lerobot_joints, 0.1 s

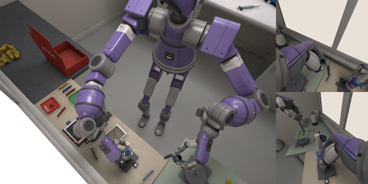R joints 87 13 -62 41 109 -69 -23, 580 24 968, -47 41 -78, 66 76 0, 18, tips 15 24 124, 15 70 125, 7 44 73, -10 40 65. L joints 50 55 -21 122 41 -71 87, 541 224 1078, 36 -55 -75, -84 -54 0, 20, tips 15 -29 124, 21 -65 125, 4 -65 126, -12 -60 122. Torso joints 477. Base. Camera 751 128 1737, -51 -22 -83, -45 89 4
{"right_j1.pos": 87.5, "right_j2.pos": 12.7, "right_j3.pos": -62.4, "right_j4.pos": 41.2, "right_j5.pos": 108.8, "right_j6.pos": -68.8, "right_j7.pos": -23.0, "right_grip.pos": 19, "right_thumb_x.pos": 15.4, "right_thumb_y.pos": 24.2, "right_thumb_z.pos": 124.3, "right_index_x.pos": 15.0, "right_index_y.pos": 70.3, "right_index_z.pos": 125.4, "right_middle_x.pos": 6.6, "right_middle_y.pos": 43.8, "right_middle_z.pos": 73.0, "right_ring_x.pos": -9.8, "right_ring_y.pos": 40.4, "right_ring_z.pos": 64.7, "left_j1.pos": 49.7, "left_j2.pos": 55.0, "left_j3.pos": -20.8, "left_j4.pos": 121.9, "left_j5.pos": 41.2, "left_j6.pos": -70.6, "left_j7.pos": 87.4, "left_grip.pos": 21, "left_thumb_x.pos": 14.8, "left_thumb_y.pos": -29.3, "left_thumb_z.pos": 124.4, "left_index_x.pos": 20.8, "left_index_y.pos": -64.6, "left_index_z.pos": 125.3, "left_middle_x.pos": 4.1, "left_middle_y.pos": -64.7, "left_middle_z.pos": 125.7, "left_ring_x.pos": -12.3, "left_ring_y.pos": -59.8, "left_ring_z.pos": 121.8, "t1.pos": 477.2, "forward.pos": 0.0, "left.pos": 0.0, "turn_left.pos": 0.0}

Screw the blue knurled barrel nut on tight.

{"right_j1.pos": 87.4, "right_j2.pos": 13.0, "right_j3.pos": -62.4, "right_j4.pos": 41.6, "right_j5.pos": 108.7, "right_j6.pos": -68.5, "right_j7.pos": -22.6, "right_grip.pos": 3, "right_thumb_x.pos": 16.4, "right_thumb_y.pos": 37.2, "right_thumb_z.pos": 121.0, "right_index_x.pos": 17.5, "right_index_y.pos": 52.6, "right_index_z.pos": 121.1, "right_middle_x.pos": 6.6, "right_middle_y.pos": 43.8, "right_middle_z.pos": 70.0, "right_ring_x.pos": -9.8, "right_ring_y.pos": 40.3, "right_ring_z.pos": 61.8, "left_j1.pos": 49.7, "left_j2.pos": 55.0, "left_j3.pos": -20.8, "left_j4.pos": 122.0, "left_j5.pos": 41.2, "left_j6.pos": -70.6, "left_j7.pos": 87.5, "left_grip.pos": 5, "left_thumb_x.pos": 15.7, "left_thumb_y.pos": -39.4, "left_thumb_z.pos": 121.7, "left_index_x.pos": 20.6, "left_index_y.pos": -56.7, "left_index_z.pos": 123.2, "left_middle_x.pos": 4.2, "left_middle_y.pos": -61.7, "left_middle_z.pos": 124.4, "left_ring_x.pos": -12.3, "left_ring_y.pos": -59.8, "left_ring_z.pos": 121.7, "t1.pos": 477.2, "forward.pos": 0.0, "left.pos": 0.0, "turn_left.pos": 0.0}
